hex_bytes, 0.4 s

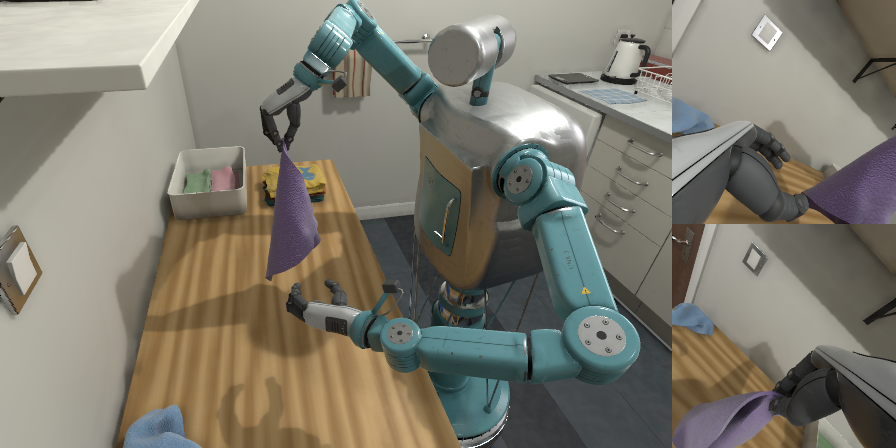R -115 360 832, -3 100 1, -97 -2 -23, 0, tips 16 40 124, 22 50 126, 4 44 123. L -43 569 613, -27 17 95, 96 0 28, 47, tips 15 -16 124, 21 -78 125, 4 -78 125. Base. Camera 772, 0 56 83, 100 0 0

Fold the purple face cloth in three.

75C7DE82C963786A4BFFA8008008008008008008008008007EB8708ED8F18247E682C800800800800800800800800800800800800
